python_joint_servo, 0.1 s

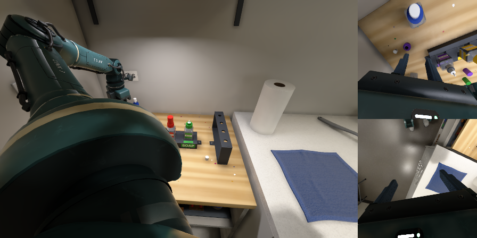R joints 123 33 -95 101 -60 98 -111, 401 -111 1240, 0 0 -100, 0 100 0, 110. L joints 37 115 -80 73 -55 61 -30, 149 731 998, 0 0 -100, 33 -94 0, 44. Torso joints 477. Base. Head 60 38. Camera 73 75 1418, 40 68 -61, 87 -50 0
right.servo_j([2.148, 0.577, -1.657, 1.763, -1.052, 1.702, -1.939])
right.gripper.move(0.110)
left.servo_j([0.648, 2.000, -1.400, 1.273, -0.963, 1.063, -0.521])
left.gripper.move(0.044)
torso.move(0.477)
base.move(0.000, 0.000, 0.000)
head.move(1.046, 0.658)

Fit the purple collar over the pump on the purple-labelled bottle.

right.servo_j([2.146, 0.576, -1.658, 1.764, -1.053, 1.700, -1.939])
left.servo_j([0.641, 1.922, -1.482, 1.145, -0.890, 1.022, -0.206])
torso.move(0.478)
